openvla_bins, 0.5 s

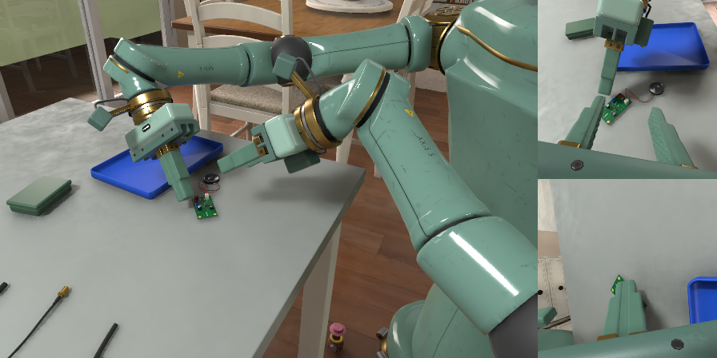R -127 19 618, 38 92 -9, -75 36 55, 0. L -41 -26 595, -77 32 56, 53 -17 83, 50. Camera 371, 2 -85 -52

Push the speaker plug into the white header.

128 128 128 128 128 128 0 148 113 109 128 128 128 116
